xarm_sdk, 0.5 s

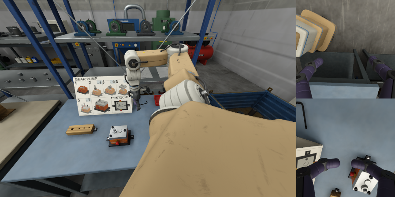R 275 -491 159, 1 -1 -100, -66 75 -1, 20, tips 0 -19 130, 0 18 130. L 401 234 192, 1 -2 -100, 86 50 0, 97, tips 0 57 146, 0 -56 146. Base. Head -70 40. Camera 46 -82 617, 26 -72 -64, -94 -34 0
right.set_servo_cartesian([274.9, -491.2, 158.5, -179.2, 0.3, -138.4])
right.set_gripper_position(134)
right.move_thumb(0.0, -18.6, 129.6)
right.move_index(0.0, 17.9, 130.1)
left.set_servo_cartesian([401.4, 234.4, 191.7, -179.9, 1.2, 120.3])
left.set_gripper_position(652)
left.move_thumb(0.0, 57.0, 145.6)
left.move_index(0.0, -56.2, 146.4)
base.move(0.0, 0.0, 0.0)
head.move(-69.9, 39.7)

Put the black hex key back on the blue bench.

right.set_servo_cartesian([270.0, -464.8, 171.2, -180.0, 0.0, -138.4])
right.set_gripper_position(133)
right.move_index(0.0, 18.4, 130.2)
left.set_servo_cartesian([401.4, 234.1, 191.7, -180.0, 1.3, 120.3])
left.set_gripper_position(651)
left.move_thumb(0.0, 56.8, 145.7)
left.move_index(0.0, -56.4, 146.4)
